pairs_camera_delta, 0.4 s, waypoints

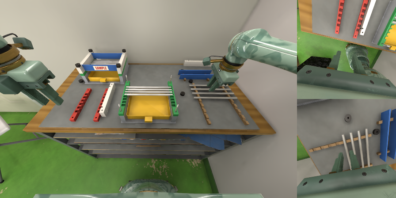R 309 -60 489, 0 53 85, 1 -85 53, 21. L -300 5 304, 0 63 77, 100 0 0, 36. Base. Head 0 50. Camera 456, 0 -64 -77

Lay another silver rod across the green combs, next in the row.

R: position x=+67 y=+3 z=+15 rotation rx=-7.2 ry=+0.4 rz=+0.2 | L: position x=+0 y=+0 z=+0 | base forward=+0 left=+0 turn_left=+0.0
